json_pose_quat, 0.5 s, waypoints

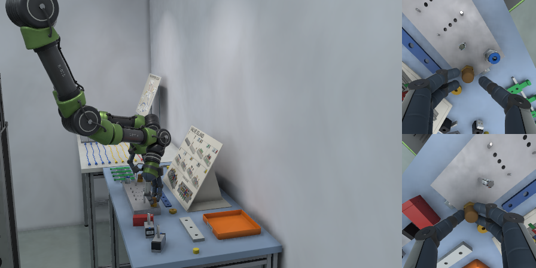R 456 -64 861, 3 2 -100, 61 79 3, 12, tips 0 -14 145, 12 16 146, -12 15 146. L 455 257 878, 0 0 -100, -74 67 0, 31, tips 0 25 146, 12 -23 146, -12 -23 147. Base. Camera 172 -1632 1453, 29 94 -21, 96 -29 0
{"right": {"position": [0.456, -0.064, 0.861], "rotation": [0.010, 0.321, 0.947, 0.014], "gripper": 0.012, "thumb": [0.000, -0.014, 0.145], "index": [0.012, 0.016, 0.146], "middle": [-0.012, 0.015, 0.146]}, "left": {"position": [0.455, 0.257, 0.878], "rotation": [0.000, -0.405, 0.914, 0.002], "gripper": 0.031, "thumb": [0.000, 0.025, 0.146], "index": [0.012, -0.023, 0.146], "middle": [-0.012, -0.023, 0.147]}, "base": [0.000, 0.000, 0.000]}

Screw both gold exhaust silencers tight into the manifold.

{"right": {"position": [0.458, -0.063, 0.860], "rotation": [0.010, 0.320, 0.947, 0.018], "gripper": 0.000, "thumb": [0.000, -0.002, 0.141], "index": [0.012, 0.006, 0.142], "middle": [-0.012, 0.005, 0.142]}, "left": {"position": [0.455, 0.256, 0.863], "rotation": [0.002, -0.405, 0.914, -0.002]}}
